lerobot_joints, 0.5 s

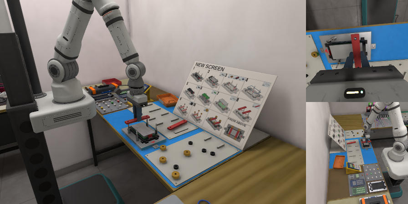R joints 53 28 129 -2 24 -52, 292 -319 899, -3 1 -100, -1 100 1, 21. Torso joints 543. Base. Camera -90 -1068 1305, 49 79 -37, 84 -54 -3
{"j1.pos": 53.5, "j2.pos": 28.0, "j3.pos": 129.2, "j4.pos": -2.2, "j5.pos": 24.1, "j6.pos": -51.8, "grip.pos": 19, "t1.pos": 543.3, "forward.pos": 0.0, "left.pos": 0.0, "turn_left.pos": 0.0}

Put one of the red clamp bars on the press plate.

{"j1.pos": 53.4, "j2.pos": 29.7, "j3.pos": 129.3, "j4.pos": -2.4, "j5.pos": 22.1, "j6.pos": -51.6, "grip.pos": 15, "t1.pos": 543.3, "forward.pos": 0.1, "left.pos": 0.0, "turn_left.pos": 0.0}
